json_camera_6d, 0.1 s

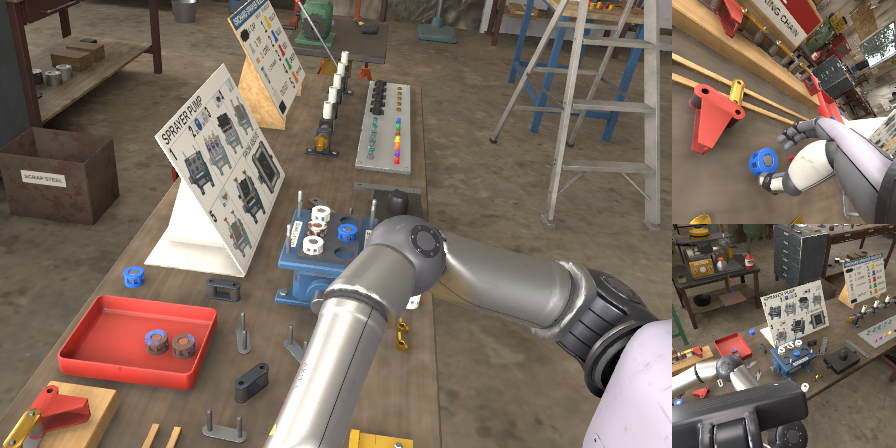R -142 350 622, -9 85 52, -73 -41 55, 44, tips 13 11 104, 20 67 105, 5 67 105, -8 34 55. Base. Camera 677, 8 -85 -52
{"arm": {"position": [-0.142, 0.350, 0.622], "rotation": [-0.678, 0.333, -0.655, -0.730, -0.410, 0.547], "gripper": 0.044, "thumb": [0.013, 0.011, 0.104], "index": [0.020, 0.067, 0.105], "middle": [0.005, 0.067, 0.105], "ring": [-0.008, 0.034, 0.055]}, "base": [0.000, 0.000, 0.000]}

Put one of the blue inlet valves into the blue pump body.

{"arm": {"position": [-0.144, 0.369, 0.632], "rotation": [-0.678, 0.332, -0.656, -0.730, -0.410, 0.547], "gripper": 0.035, "thumb": [0.013, 0.016, 0.104], "index": [0.020, 0.062, 0.105], "middle": [0.005, 0.062, 0.105], "ring": [-0.008, 0.034, 0.055]}, "base": [0.000, 0.000, 0.000]}
